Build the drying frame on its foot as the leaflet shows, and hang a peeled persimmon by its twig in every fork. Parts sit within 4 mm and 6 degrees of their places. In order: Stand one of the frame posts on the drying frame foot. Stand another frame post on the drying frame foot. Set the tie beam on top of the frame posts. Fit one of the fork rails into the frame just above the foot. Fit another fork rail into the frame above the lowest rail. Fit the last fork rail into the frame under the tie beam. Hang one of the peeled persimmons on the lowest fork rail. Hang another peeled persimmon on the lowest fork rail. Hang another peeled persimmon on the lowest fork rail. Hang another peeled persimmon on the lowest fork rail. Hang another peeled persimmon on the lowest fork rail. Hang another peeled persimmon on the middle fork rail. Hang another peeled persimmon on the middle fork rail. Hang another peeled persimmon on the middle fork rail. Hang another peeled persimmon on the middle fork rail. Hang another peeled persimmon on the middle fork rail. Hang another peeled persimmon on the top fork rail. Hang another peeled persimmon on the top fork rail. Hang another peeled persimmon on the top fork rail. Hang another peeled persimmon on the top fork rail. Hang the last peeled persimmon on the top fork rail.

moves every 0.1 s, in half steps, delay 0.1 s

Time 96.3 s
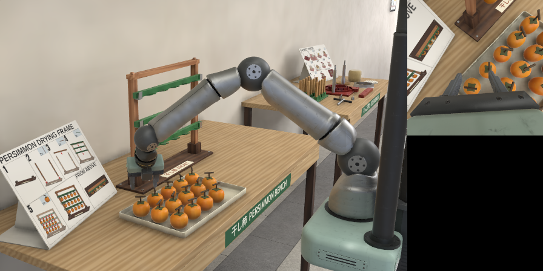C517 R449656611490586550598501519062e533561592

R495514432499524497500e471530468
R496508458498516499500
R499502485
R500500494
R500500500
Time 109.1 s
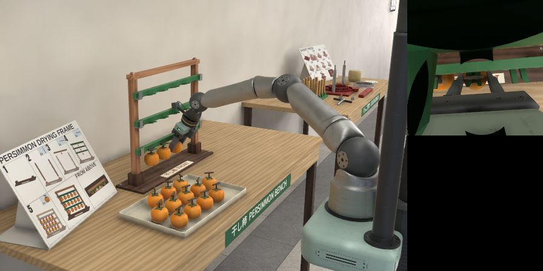C517 R469655711457587525550501586052e570583652

hold
hold
hold
R499500502500502500510
hold
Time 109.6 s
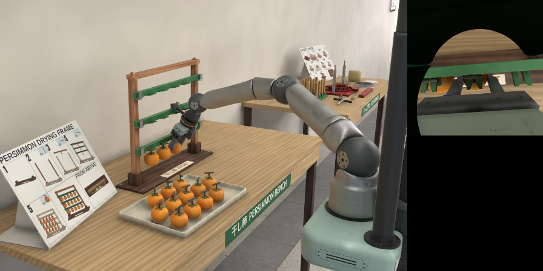C517 R468655711457587525550500586055e570583652

hold
hold
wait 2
R508482495
R518464485500498500500e526470499
R528454472500494500500e541458498
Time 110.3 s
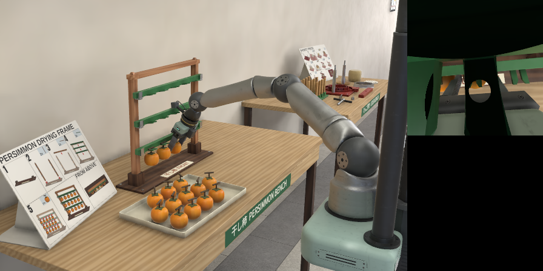C517 R470651710457587525551500586062e572579652

R531460458500488500500
R527482438501478503500
R522510423500468504500
R520524418499464504500
R521524416499464504500
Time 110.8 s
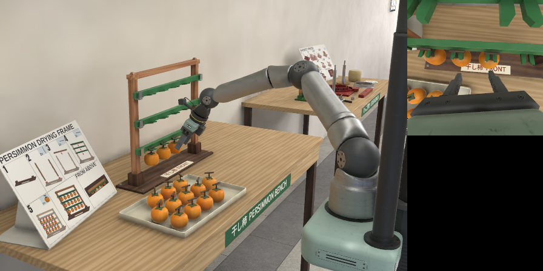C517 R477648695451585517533500594062e584570651

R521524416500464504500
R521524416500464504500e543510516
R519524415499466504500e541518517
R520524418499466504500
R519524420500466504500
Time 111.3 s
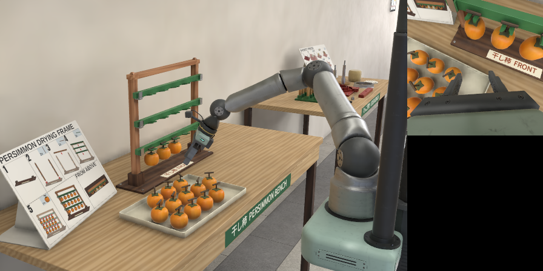C517 R482655671445583499500501600062e596571655

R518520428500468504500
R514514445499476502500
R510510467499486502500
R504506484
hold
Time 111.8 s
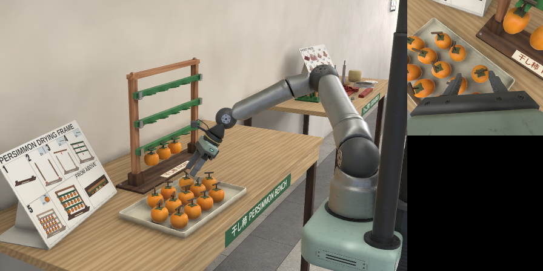C517 R486659656444582488478500598062e602575657

hold
R500500500
R501496503500498500500
R510482514500488500500
R518472526501480498500
R520496533500476500500
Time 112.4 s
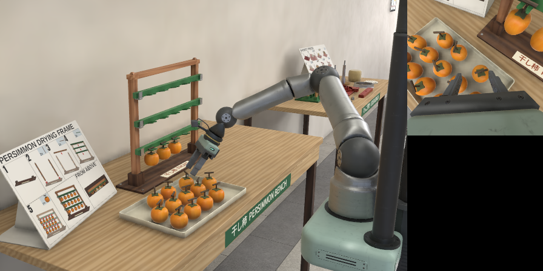C517 R487657657444582485474500597062e604577658

R517524530500476500500
R512524519498486499500
R504508506
hold
R500502500500500500500
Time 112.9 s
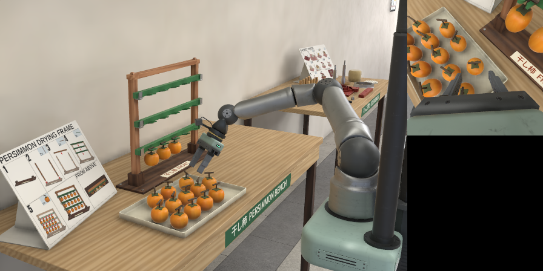C517 R491659663448582477460500591062e608587662

R496504499
R487518495
R474536488502498501500e476524506
R465554485
R463560484500498500500
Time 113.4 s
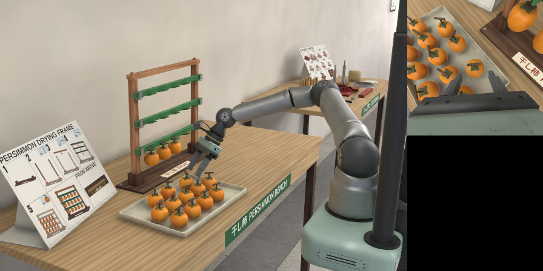C517 R488663662448582477459500591062e605590663

R471544487
R484524492500500500497
R493510495502500501496
R498506499
R500502500500500500497
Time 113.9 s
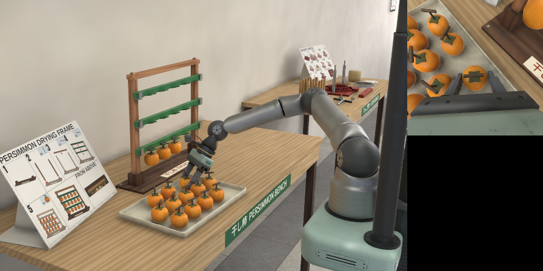C517 R481673659448582476458499591058e597596664

hold
R500500500500500500497
hold
hold
R500500500500500500497
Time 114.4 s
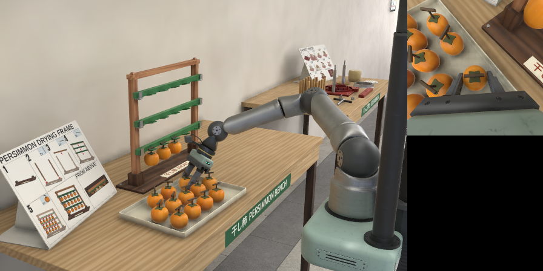C517 R481674659448582476458499591053e597596664

hold
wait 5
R500484500
R500466500
R501442503500502500500
R501426509500504500500
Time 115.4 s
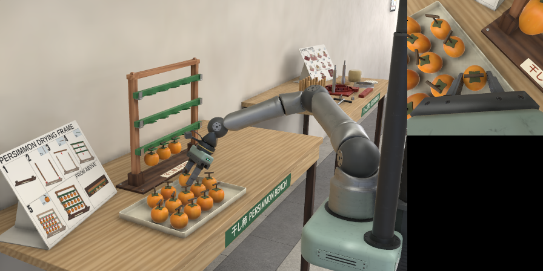C517 R481668659448582476458499591052e597593663

R500432528500512500500e512466492
R502454548498520499500e511476493
R503476565498528499500e507480494
R505490579500534500500e504482495
R505494585500536500500e500484494
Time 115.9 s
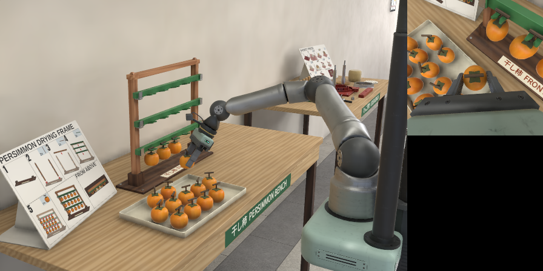C517 R482655674444582488479500598052e600584661

R505496583500536500500e496484494
R504496581502536501500e492484493
R507496584502536501500
R507496584500536500500
R507494584500536500500
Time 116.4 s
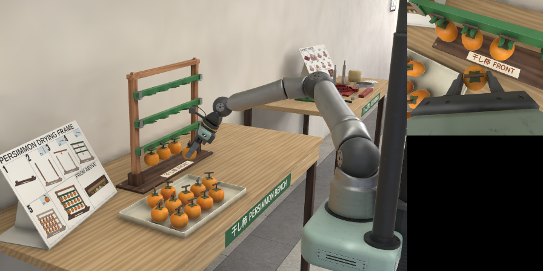C517 R484654695443582506510500600052e598581660

R507496584500536500500
R508496582500536500500
R507496577502534501500
R506494570502532501500
R506496553500524500500e479508499
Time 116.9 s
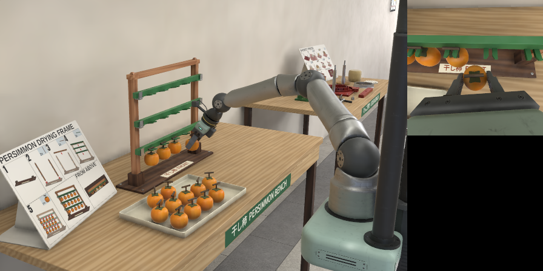C517 R486653717448582524542500591052e591579658

R505498534501514498500
R503498516
R499498504502502501500
R500500500
hold
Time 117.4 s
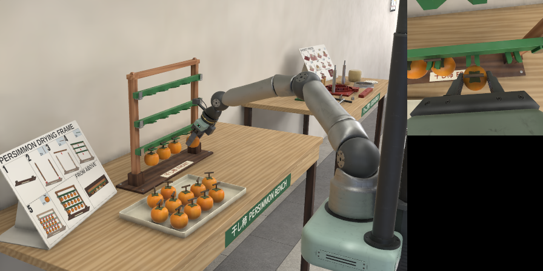C517 R486653723450582529551500586052e588581657

R500500500
R489502507
R479504511
R472506513
R473504516
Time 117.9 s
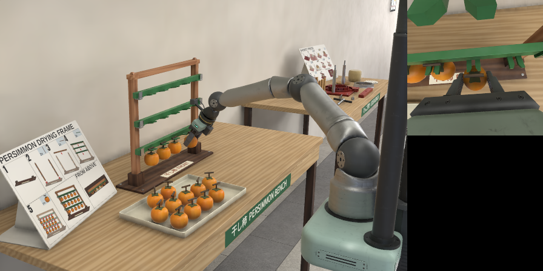C517 R482654725450582529551500586052e583584658

R475504514
R479506511
R486506508
R495506502502500501500
R500502500
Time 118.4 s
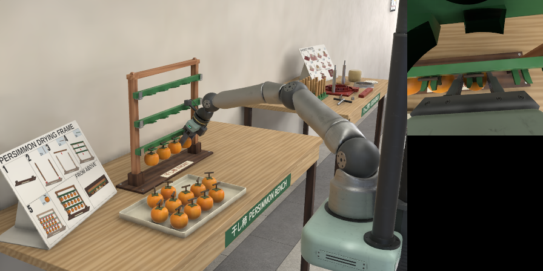C517 R478655728450582529550500586052e578589658

hold
hold
R500500500500500500510
hold
R500500500
hold
